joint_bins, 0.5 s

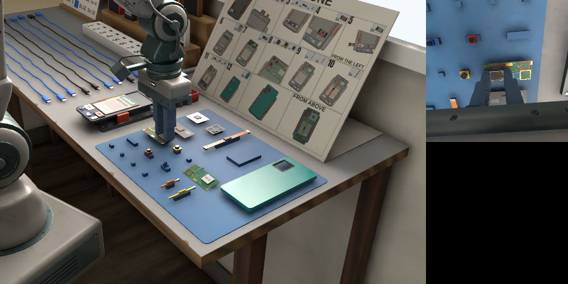R joints 19 1 -4 134 0 45 -6, 352 -128 24, 0 0 -100, 30 95 0, 19. Torso joints 389. Camera -329 -668 509, 73 46 -50, 55 -84 3

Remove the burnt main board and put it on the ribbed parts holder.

128 129 128 128 128 127 128 78 128
